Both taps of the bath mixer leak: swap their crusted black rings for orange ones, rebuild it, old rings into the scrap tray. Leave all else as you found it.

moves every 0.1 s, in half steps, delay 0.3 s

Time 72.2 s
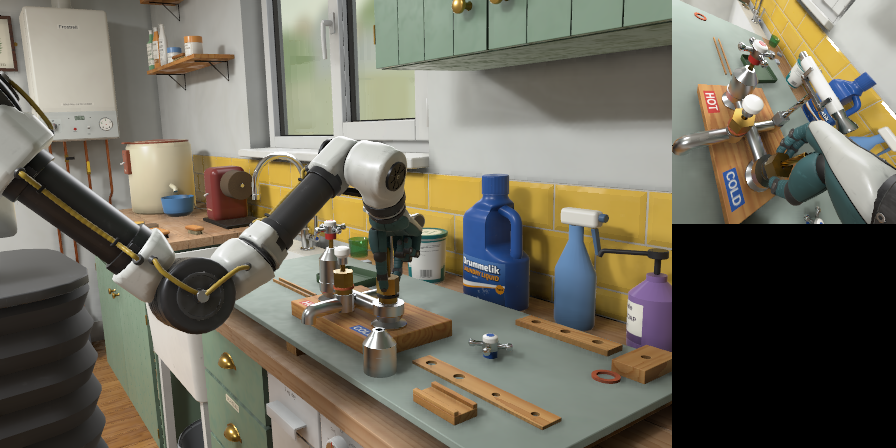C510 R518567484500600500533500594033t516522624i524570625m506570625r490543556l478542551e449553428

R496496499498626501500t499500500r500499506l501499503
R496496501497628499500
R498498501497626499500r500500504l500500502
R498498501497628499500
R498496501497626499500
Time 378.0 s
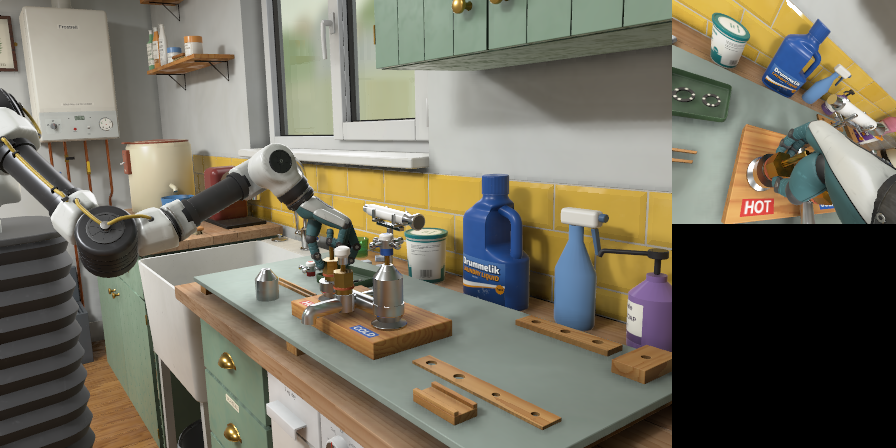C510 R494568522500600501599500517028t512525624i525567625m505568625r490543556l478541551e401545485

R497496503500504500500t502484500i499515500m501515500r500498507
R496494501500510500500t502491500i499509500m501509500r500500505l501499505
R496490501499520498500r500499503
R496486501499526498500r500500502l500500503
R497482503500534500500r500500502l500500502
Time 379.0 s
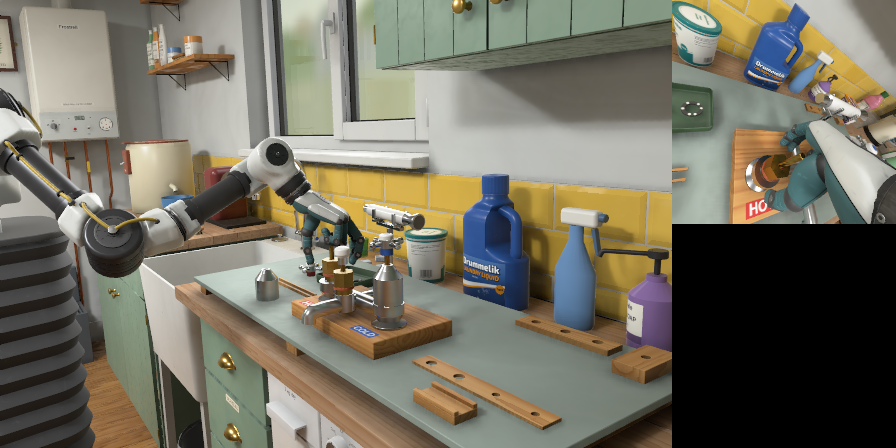C510 R494565522500600501600500493067t515506624i524587625m506587625r490541564l478539558e402547492

R496458501499526498500
R497438499499514498500
R497420499
R491420505
R465448528
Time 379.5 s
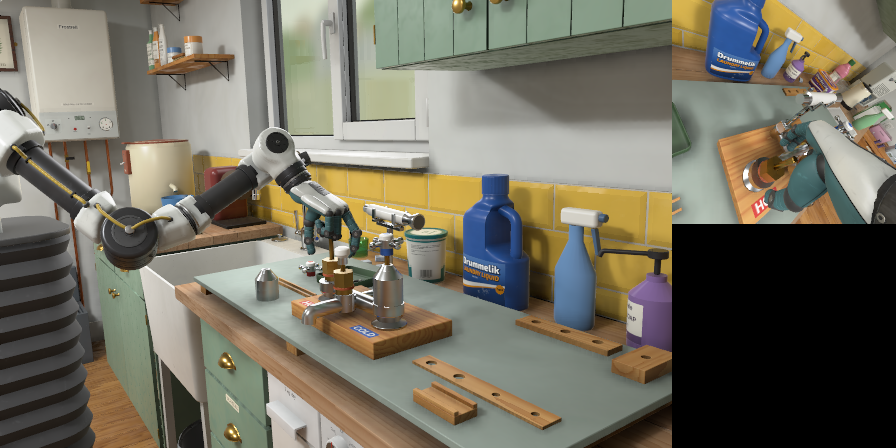C510 R494560523500600501593500463067t515506624i524587625m506587625r490540566l479539559e404547503

R436484555
R414514572
R405526577
R406532579
R405534577499500503500
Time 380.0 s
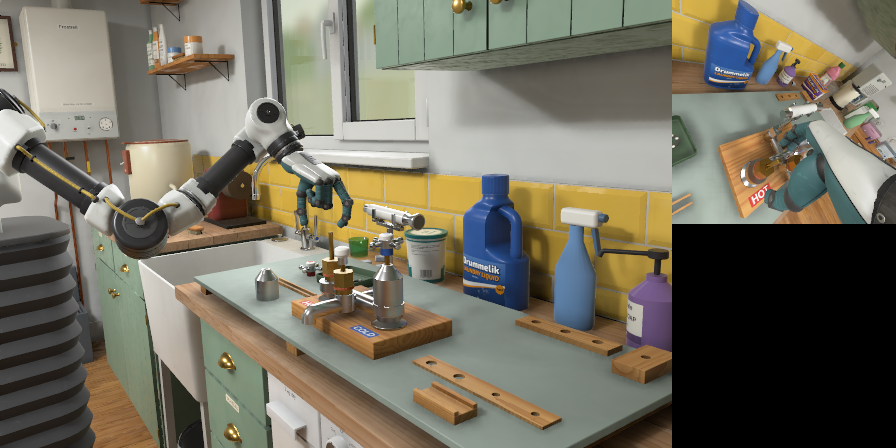C510 R489547527501600500592499461067t515506624i524587625m506587625r490540566l479539559e406545509

R407536577
R410540573
R431552558
R454562538
R478556516
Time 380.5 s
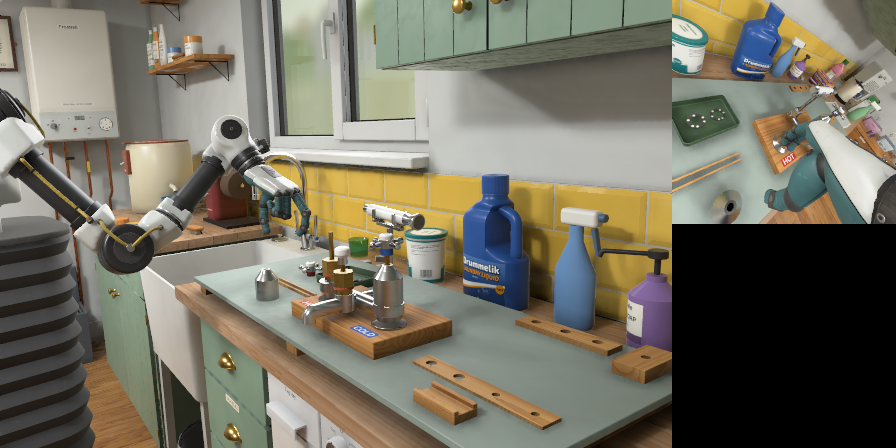C510 R468555545501600500592499461067t515506624i524587625m506587625r490540566l479539559e391558526

R491540505
R498518501
hold
hold
R496496501
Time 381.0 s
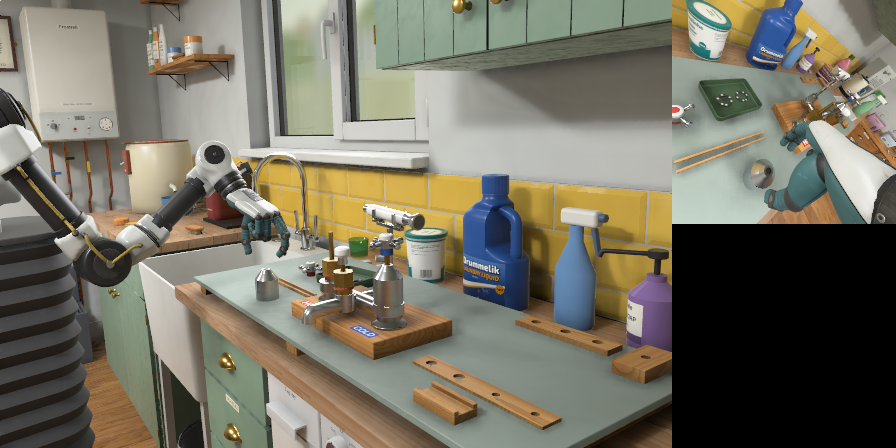C510 R458568554500600499592500461067t515506624i524587625m506587625r490540566l479539559e377565532

hold
R497502499
R498510501
R498528501
R497546503502500499500
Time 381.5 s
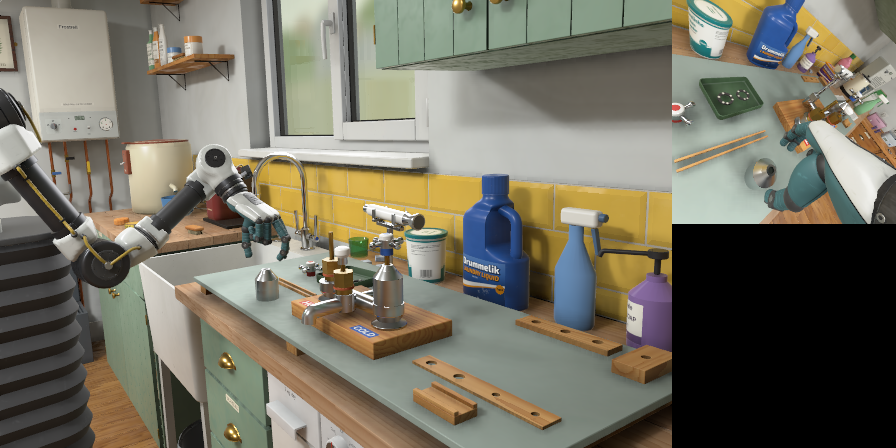C510 R458569554500600500592500461067t515506624i524587625m506587625r490540566l479539559e377565532

R496558501
R496558501
R498546501
R498532501
R498518501
